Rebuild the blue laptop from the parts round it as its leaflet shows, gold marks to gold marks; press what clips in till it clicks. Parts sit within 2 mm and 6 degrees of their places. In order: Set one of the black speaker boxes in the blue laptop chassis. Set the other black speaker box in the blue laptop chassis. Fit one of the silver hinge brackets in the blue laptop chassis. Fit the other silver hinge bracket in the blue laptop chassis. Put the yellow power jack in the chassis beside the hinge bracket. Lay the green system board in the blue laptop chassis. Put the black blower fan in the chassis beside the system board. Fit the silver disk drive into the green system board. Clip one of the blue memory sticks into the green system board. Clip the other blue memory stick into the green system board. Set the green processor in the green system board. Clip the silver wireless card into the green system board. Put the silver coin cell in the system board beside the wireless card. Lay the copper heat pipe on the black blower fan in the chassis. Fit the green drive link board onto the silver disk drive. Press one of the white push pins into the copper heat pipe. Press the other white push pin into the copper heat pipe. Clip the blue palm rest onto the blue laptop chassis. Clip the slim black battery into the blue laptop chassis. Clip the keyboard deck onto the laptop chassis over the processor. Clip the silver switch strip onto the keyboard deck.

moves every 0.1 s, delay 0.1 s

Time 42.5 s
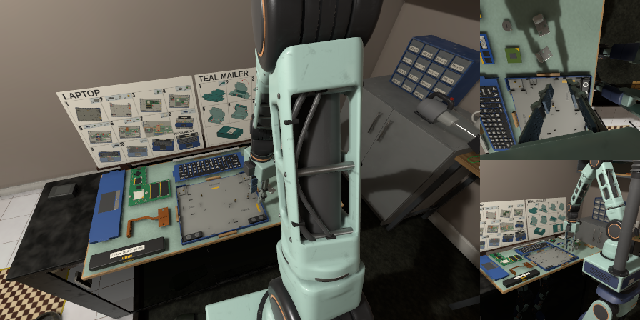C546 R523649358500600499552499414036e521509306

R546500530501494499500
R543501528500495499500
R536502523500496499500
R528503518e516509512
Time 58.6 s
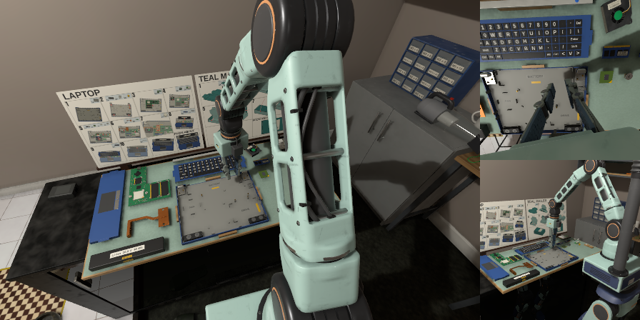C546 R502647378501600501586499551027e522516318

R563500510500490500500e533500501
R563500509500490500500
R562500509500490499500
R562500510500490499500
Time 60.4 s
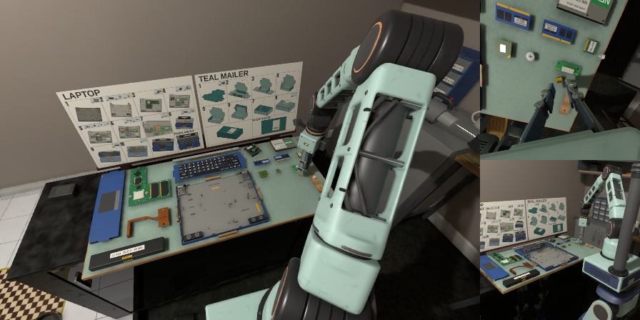C546 R567652388501600500566499575027e557524323

R500505500
R500510500500499501500
R500511500
R500509500
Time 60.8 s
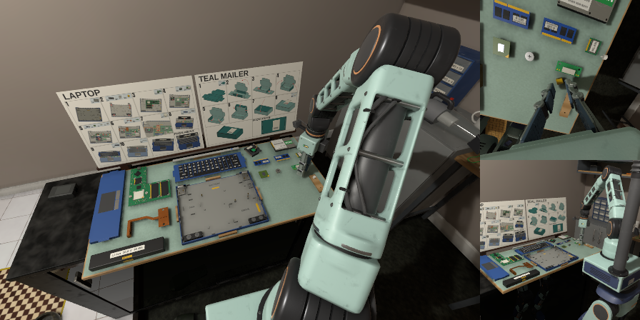C546 R567654388500600500566500575027e558525323

R500507500
R500506500
hold
hold
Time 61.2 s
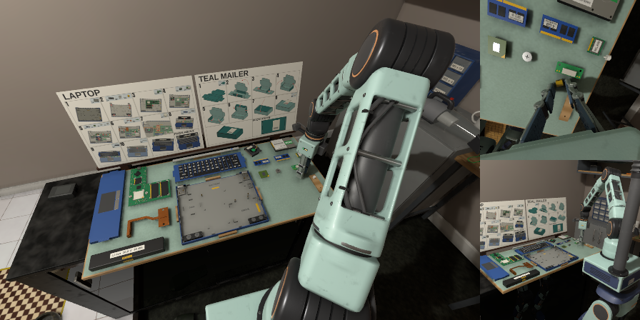C546 R567657388500600500566500575027e559527325

hold
R500500500
R500500500500500500482
hold
hold
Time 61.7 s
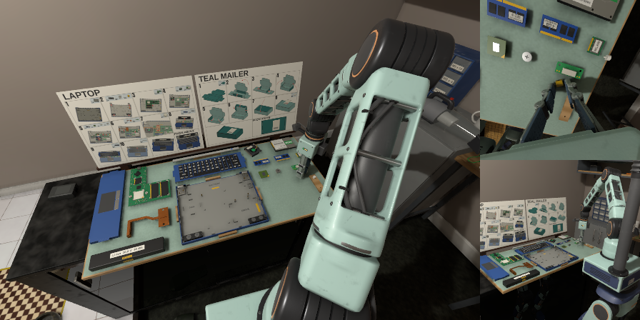C546 R567657388500600500566500575021e559527325

hold
hold
hold
hold
R500496500
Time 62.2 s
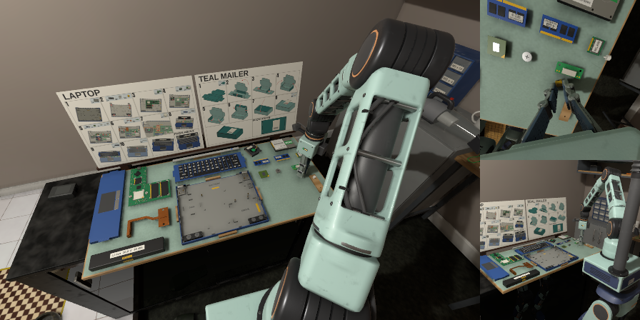C546 R567657388500600500566500575015e559527325

R498491499500501500500
R491485497500505500500
R483482496500510500500
R478485495500518500500
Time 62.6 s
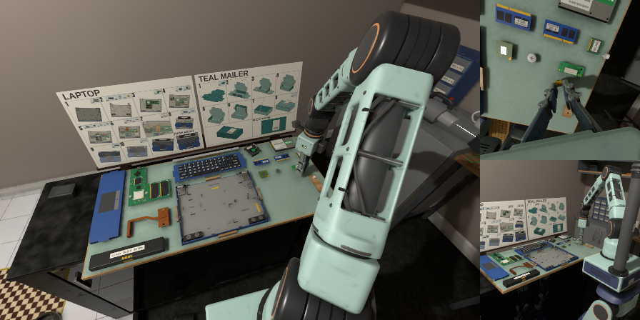C546 R564653387500600500570500572015e557525323

R475491493500527500500
R475495493500532500500
R476497493499532500500
R476498493499533500500
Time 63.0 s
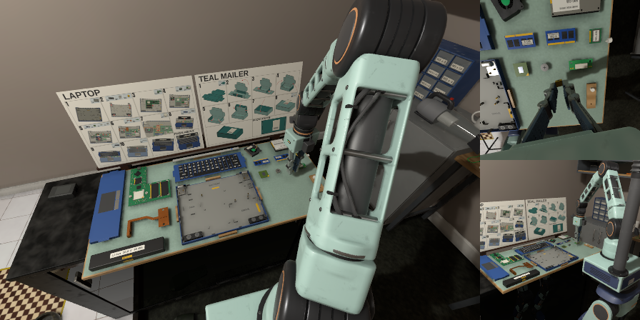C546 R554649384501600500593499538015e548519320

R476499494500532500500
R476500494500532500500
R476500494500533501500
R476500493500533501500
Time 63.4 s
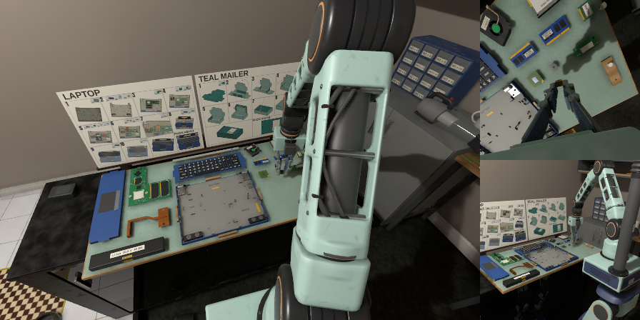C546 R543648382501600500600499490015e538517320

R476500493500532500500
R475500493500532500500
R476500494500533500500
R476500494500533500500
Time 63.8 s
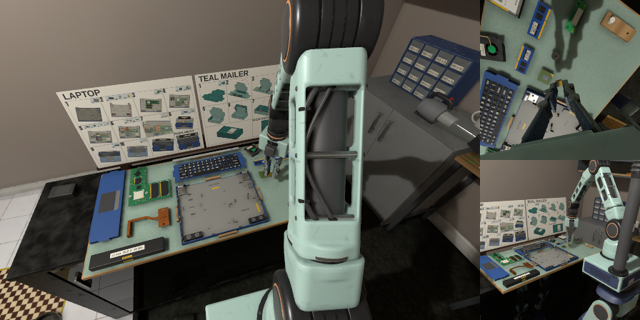C546 R533648379500600500583500444015e529515318

R475500493500532500500
R475500493500531500500
R477501494500529500500
R477502494500523501500
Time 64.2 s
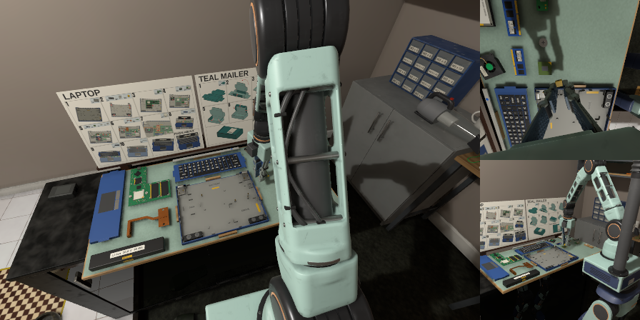C546 R522648376501600500548500412015e520515316

R476503493500517501500
R483505495500509500500
R490507497
R496506499
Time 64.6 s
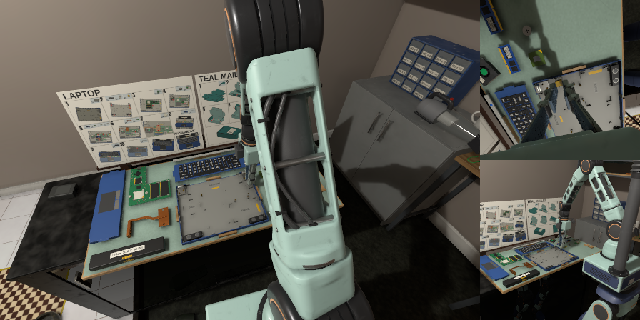C546 R514650374501600500529500404015e513515314

R499504500
hold
hold
hold
hold
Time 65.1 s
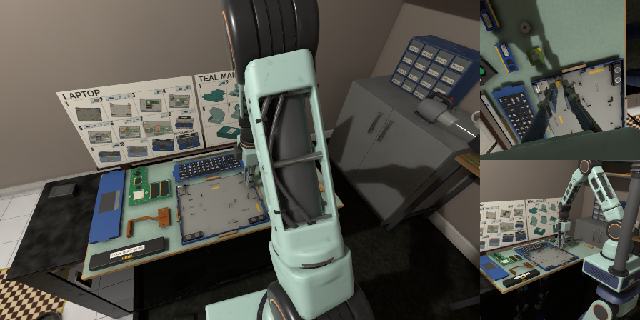C546 R513652373501600500529500404015e512516315

hold
R500504500500501500500
R500509501
R500511501
R500509500
R500506500
